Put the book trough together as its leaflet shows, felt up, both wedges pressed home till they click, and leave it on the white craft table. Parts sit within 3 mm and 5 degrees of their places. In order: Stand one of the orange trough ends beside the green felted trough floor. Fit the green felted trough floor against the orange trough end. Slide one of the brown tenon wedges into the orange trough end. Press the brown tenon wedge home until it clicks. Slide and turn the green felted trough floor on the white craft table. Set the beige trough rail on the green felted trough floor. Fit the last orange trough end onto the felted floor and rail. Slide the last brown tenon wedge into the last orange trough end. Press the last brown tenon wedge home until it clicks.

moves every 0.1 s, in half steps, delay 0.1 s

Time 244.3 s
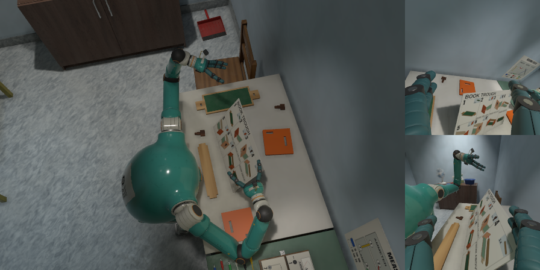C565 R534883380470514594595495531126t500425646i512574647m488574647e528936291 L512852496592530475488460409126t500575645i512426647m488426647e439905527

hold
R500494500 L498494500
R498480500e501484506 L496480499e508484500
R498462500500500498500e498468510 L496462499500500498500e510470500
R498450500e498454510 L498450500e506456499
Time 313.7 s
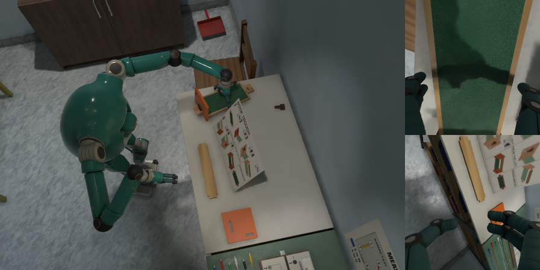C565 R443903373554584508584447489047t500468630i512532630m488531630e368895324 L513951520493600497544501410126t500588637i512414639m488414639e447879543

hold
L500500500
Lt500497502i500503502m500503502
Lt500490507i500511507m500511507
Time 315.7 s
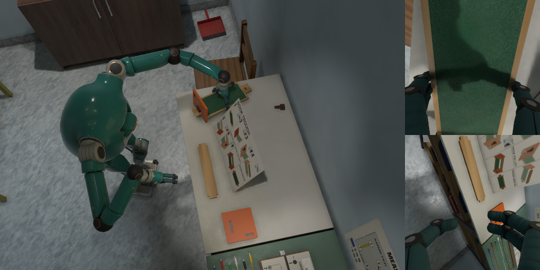C565 R443903373554584508584447489047t500468630i512532630m488531630e368895324 L509952517494600497550501413126t500577644i512423645m488423645e446878547

L446500466498472502500
L447500464498470500500
L449500464500468500500
L455500463500466502500
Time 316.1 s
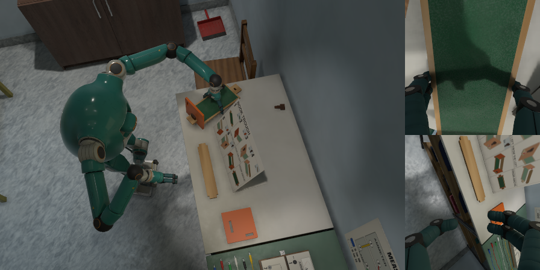C565 R443903373554584508584447489047t500468630i512532630m488531630e368895324 L498952510495600495566500425126t500577644i512423645m488423645e442875555

L461500462500464502500
L465500462500462500500
L469500463500464500500
L474500465500464502500
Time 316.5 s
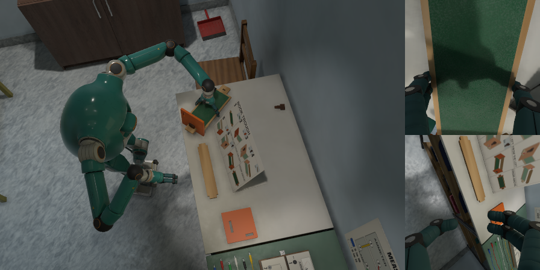C565 R443903373554584508584447489047t500468630i512532630m488531630e368895324 L488952501496600494585500447126t500577644i512423645m488423645e441874557

L473500463500464502500
L474500467500464500500e504492496
L475500473500464500500
L476500481500462502500
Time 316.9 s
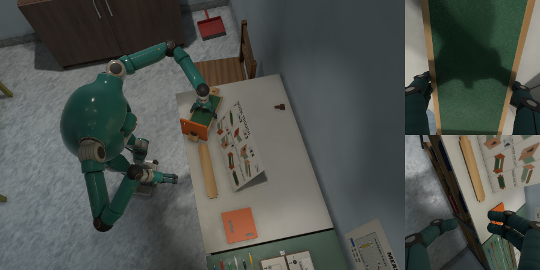C565 R443903373554584508584447489047t500468630i512532630m488531630e368895324 L482952493498600493596500471126t500577644i512423645m488423645e442873556

L476500485500464502500
L477500493500466500500
L477500497500468500500
L484500500500474502500
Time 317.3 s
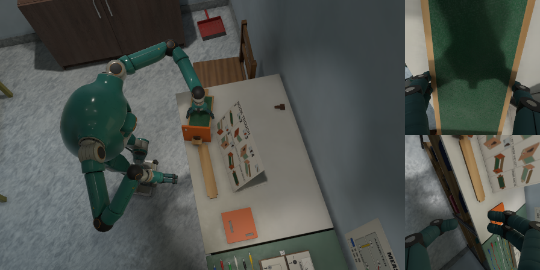C565 R443903373554584508584447489047t500468630i512532630m488531630e368895324 L478952491500600493600500492126t500577644i512423645m488423645e442873557

L492500501500482502500
L496500500
hold
hold
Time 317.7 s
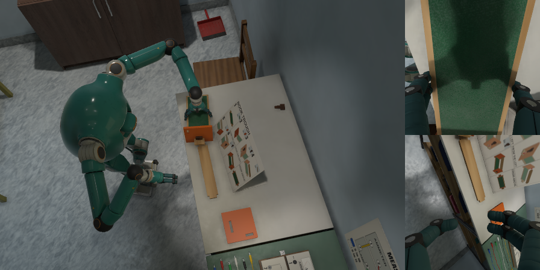C565 R443903373554584508584447489047t500468630i512532630m488531630e368895324 L475952490500600493600500505126t500578644i512423645m488423645e441873558

Lt500480506i500516505m500517505
Lt500494502i500505502m500506502
Lt500501500i500499500m500499500
Lt500502500i500498499m500498499
L500500500500498500500t500502499i500497498m500497498
L500500500t500503498i500496497m500496497
Lt500509494i500492494m500491494
Lt500507496i500495497m500494497
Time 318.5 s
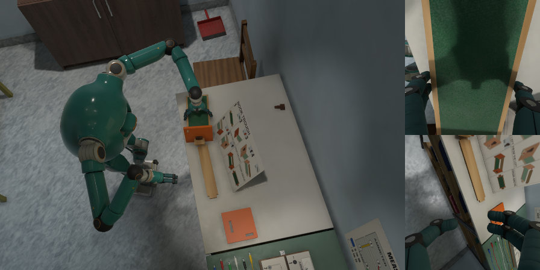C565 R443903373554584508584447489047t500468630i512532630m488531630e368895324 L475952490500600493600500506126t500582642i512419642m488419642e441873558

Lt500503498m500498499
hold
L500498500
L500490502
L500478502
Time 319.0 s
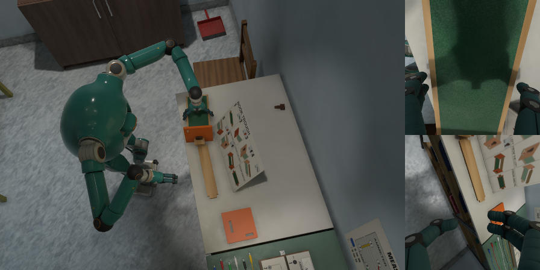C565 R443903373554584508584447489047t500468630i512532630m488531630e368895324 L475952491500600493600500506126t500586639i512415640m488415640e441873558

L500458502
L500440504
L501424506502500500500
L500412504504500498500t500495503i500505503m500505503e493452507
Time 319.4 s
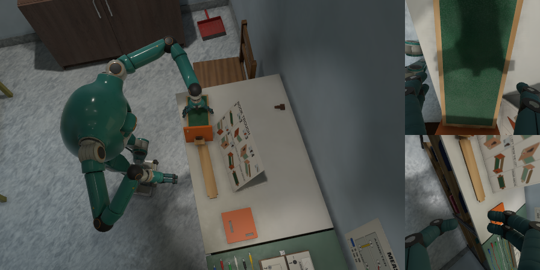C565 R443903373554584508584447489047t500468630i512532630m488531630e368895324 L475941491500600493600500506126t500586639i512415640m488415640e440867560

L498404500509502491500t500487507i500513507m500513507e494444501
L496404496514504484500e499444488
L495406493518506480500t500490504i500511504m500511504
L495412491520506478500t500493501i500510501m500510501
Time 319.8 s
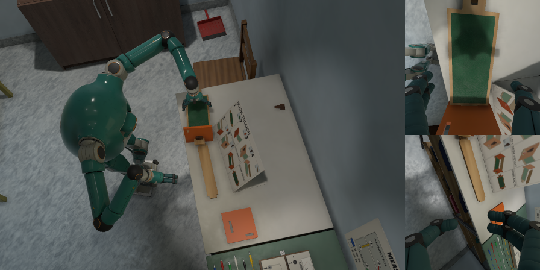C565 R443903373554584508584447489047t500468630i512532630m488531630e368895324 L475920491509600500599491504126t500575645i512426646m488426646e439854559

L495436493516504482500i500513500m500512500
L496460496511502489500t500497500i500512500m500511500
L498482498505502495500t500493500i500512500m500511500
L500494500t500490500i500512500m500511500
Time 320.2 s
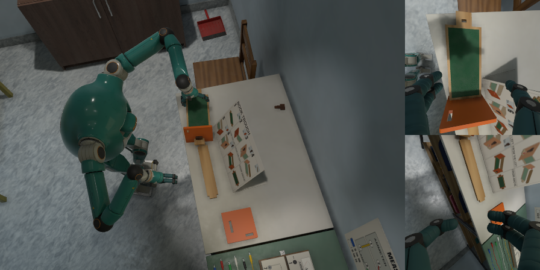C565 R443903373554584508584447489047t500468630i512532630m488531630e368895324 L474907490521597510598479500111t500569646i512441647m488440647e439849556

Lt500490500i500511500m500511500
Lt500491500i500505500m500504500
Lt500492500i500503500m500504500
Lt500491500
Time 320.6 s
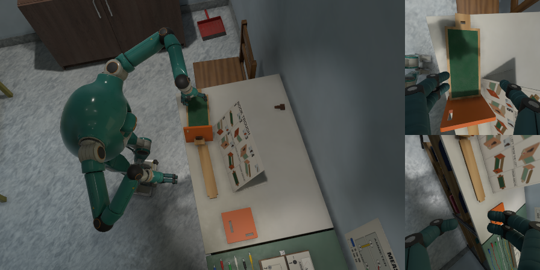C565 R443903373554584508584447489047t500468630i512532630m488531630e368895324 L474907490521597510598479499089t500557646i512451647m488450647e439849556

Lt500500501i500503500m500503500
Lt500492501i500510500m500510500
Lt500497499i500501500m500501500 B500497501
Lt500494499i500502500m500503500 B499493502
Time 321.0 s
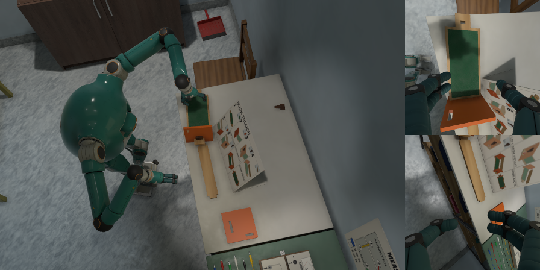C565 R443903373554584508584447489047t500468630i512532630m488531630e368895324 L474907490521597510598479499076t500550647i512457647m488456647e439849555

Lt500500499i500495500m500496500 B498488503
Li500497500 B497483504
Li500497500 B496479505
B496475506
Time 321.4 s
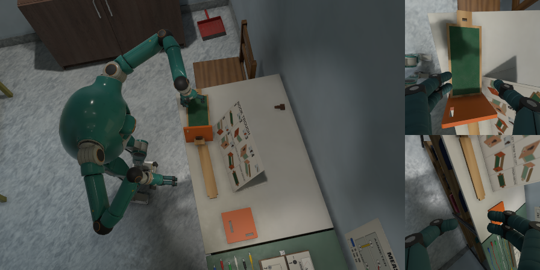C565 R443903369554584508584447490047t500468630i512532630m488531630e368895320 L472907487521597510598479500076t500548646i512454647m488454647e437849552

B495472507
B495469508
B494466508
B494465509
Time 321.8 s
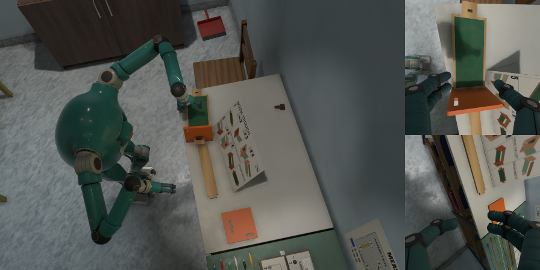C565 R441903358554584510584447492047t500468630i512532630m488531630e367895305 L468907477521597511598479502078t500548645i512453647m488453647e430849539

L500500498 B494464509
B494463509
B494463509
B494464509
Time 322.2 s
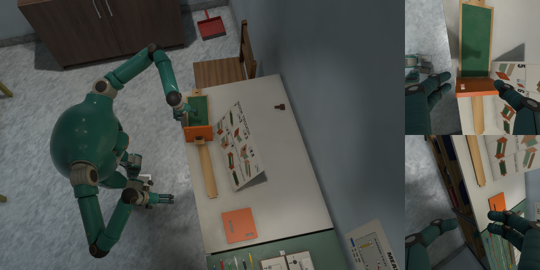C565 R439903347554584511584447494047t500468630i512532630m488531630e367895294 L463907466521597511598479505078t500548645i512453647m488453647e425849529

B494465509
B495467508
B495470507
B495473507
